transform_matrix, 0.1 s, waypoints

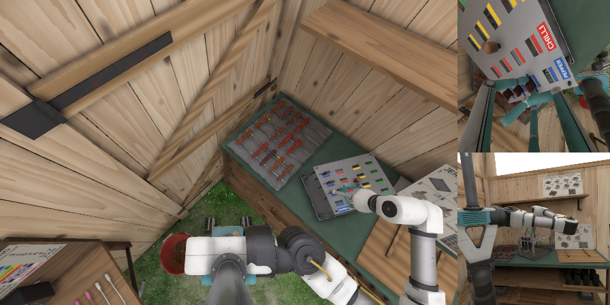R 231 -480 187, 37 8 -93, -63 75 -19, 44, tips 0 -20 200, -38 -22 122, -18 11 200. Base. Camera 47 -12 1034, 42 0 -91, -1 -100 -1
matrix: -0.681 -0.631 0.372 0.231 -0.655 0.752 0.077 -0.480 -0.328 -0.191 -0.925 0.187; gripper: 0.044; thumb: 0.000 -0.020 0.200; index: -0.038 -0.022 0.122; middle: -0.018 0.011 0.200
base: 0.000 0.000 0.000

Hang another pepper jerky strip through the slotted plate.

matrix: -0.681 -0.630 0.373 0.232 -0.654 0.753 0.077 -0.480 -0.330 -0.191 -0.925 0.188; gripper: 0.046; thumb: 0.000 -0.021 0.200; middle: -0.020 0.012 0.200
base: 0.000 0.000 0.001
